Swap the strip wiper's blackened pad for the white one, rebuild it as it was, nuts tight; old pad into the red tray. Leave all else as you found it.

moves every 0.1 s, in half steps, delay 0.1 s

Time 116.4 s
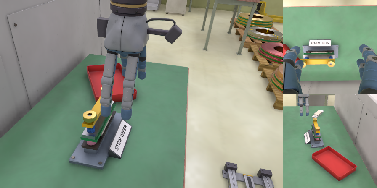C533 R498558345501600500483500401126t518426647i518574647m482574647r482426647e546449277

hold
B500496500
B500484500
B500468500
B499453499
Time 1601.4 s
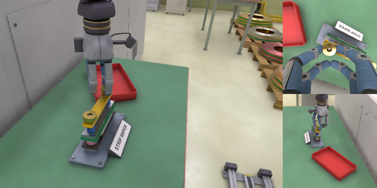C533 R479576374500600500543500410025t519479647i518520646m482509643r482491643e536457323

R502500496500474500500i501495499m500505502r500495502
Rt500508497i501492497m500501500r500499500
Rt500510497i501490497m500497499r500503499
Rt500510496i501488496m500495498r500505498
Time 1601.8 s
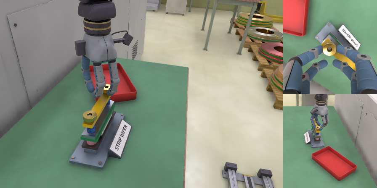C533 R480576373500600500558500419024t519480647i518520646m482513644r482487644e536457322

R500500500500504500500t500505499i500494499m500498500r500502500
R500500500500508500500t500499500i500500501m500502501r500498501
R498500502500520500500i500501500m500504501r500496501
R498500504500536500500t500499500i500501500m500504501r500496501
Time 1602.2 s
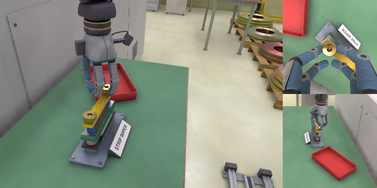C533 R479576373500600500553500415027t519478647i518521647m482512644r482488644e536457322

R497500508500560500500i500501500m500504501r500496501
R497500512498588500500t500499499i500502499m500503500r500497500
R498500516498606500500t500496499i500505499m500506500r500494500
R500500518500614500500t500493499i500507500m500511501r500489501
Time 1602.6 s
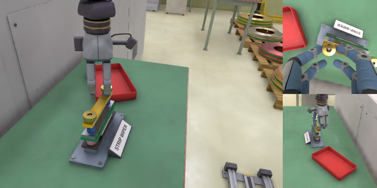C533 R479576376500600500500500400031t519476647i518523646m482516645r482484645e535458324

R504500518500616500500t500494500i500505501r500489502
R508502515500616500500t500498500i500503500m500508501
R512500515498616500500i500501500
R514500513498616500500m500503501r500498500
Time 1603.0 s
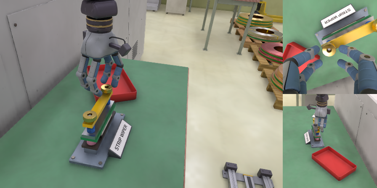C533 R480576379500600500435500424041t519471647i518528647m482526646r482474646e535458325

R515500508498616500500
R517502504500616500500r500499500
R518500502500616498500
R518500498498616498500
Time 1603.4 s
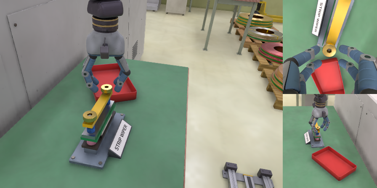C533 R484576380500600500400500506041t519471647i518528647m482528647r482472646e537458326

R515500494498616500500
R515500492500616500500
R513500488500616500500
R511500487500616500500
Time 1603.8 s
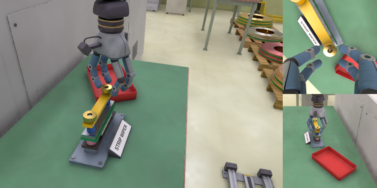C533 R486576379500600500428500570041t519471647i518528647m482528647r482472646e539457325

R508500483498616500500
R504500483498616500500
R500500482498616500500
R498500482500616500500
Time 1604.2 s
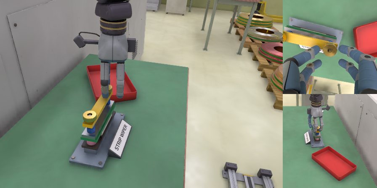C533 R488576375500600500511500599041t519471647i518528647m482528647r482472646e540455322

R494500485500616498500
R490500487498616500500
R486502487498616500500
R485500490498616500500
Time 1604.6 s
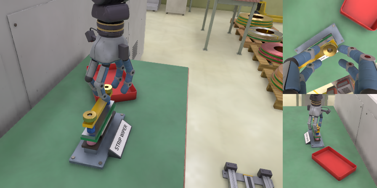C533 R486576373500600500574500568041t519471647i518528647m482528647r482472646e540455321

R483500494500616498500
R484500498500616500500
R482500500500616500500
R482500502498616500500
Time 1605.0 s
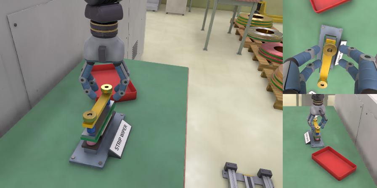C533 R483576372500600500599500483041t519471647i518528647m482528647r482472646e538455321

R486500504498592500500
R494500503500548500500
R498500500500514500500
hold
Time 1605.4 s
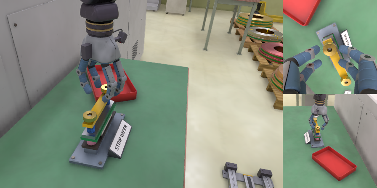C533 R481576372500600500583500445041t519471647i518528647m482528647r482472646e537456321

hold
Rt500503500i500496500m500496500r500503500
Rt500507500i500495500m500495500r500505500
Rt500510500i500495500m500495500
Rt500505500i500495500m500495500r500505500
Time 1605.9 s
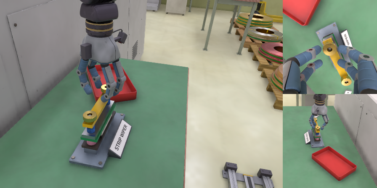C533 R481576372500600500583500445030t519478647i518524647m482524647r482476646e537456322

Rt500504500i500495500m500495500r500505500
Rt500499500i500495500m500495500
Rt500504499i500496499m500496499r500503499
Rt500509497i500490496m500491497r500508497
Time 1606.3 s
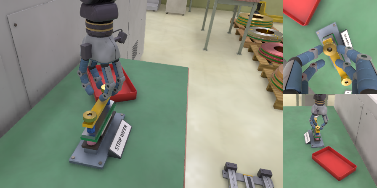C533 R481576372500600500583500445027t519478647i518521647m482519647r482481646e537456321

Rt500514495i500484494m500486494r500514495
Ri500484494
R502500500500496500500t500514496i500483494m500491497r500509497
R504500500500486500500m500496499
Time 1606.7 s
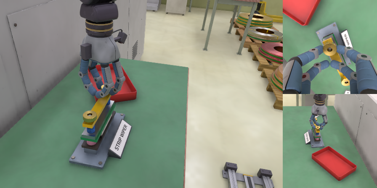C533 R481576372500600500584500446024t519480646i518521646m482507641r482493642e537456322

R506500497500468500500t500513496m500499500r500502499
R508500497500450500500t500511496i500486495m500501500r500499500
R512500497500426500500t499508497i500489497m500504502r500496502
R516500498502402500500t499506498i500492498m500506503r500494503
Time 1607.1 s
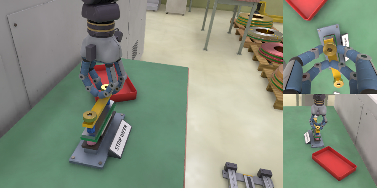C533 R482576372500600500597500476024t519480647i518521646m482507642r482492642e538456321

R518500500502388500500t499506498i500493498m500507502r500494502
R518500502502382500500t499506498i500494498r500495501
R517500506500382500500m500503501
R515500510500382500500t500508497i500490497m500499499r500501499
